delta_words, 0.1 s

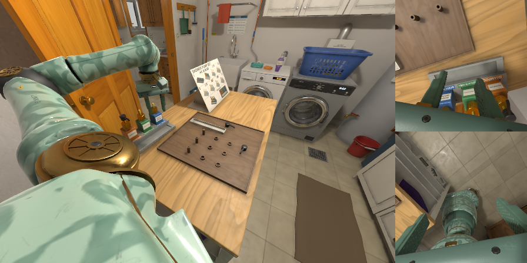R 352 223 21, 0 100 0, 57 0 -82, 110. L -170 277 484, -2 100 1, -88 -1 -47, 45. Base. Head 55 39. Camera 483, 0 63 78, 100 0 0

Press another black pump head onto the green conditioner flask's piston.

R right 0 tipaway 0 L right 57 down 13 near 6 cw 9 B500500500
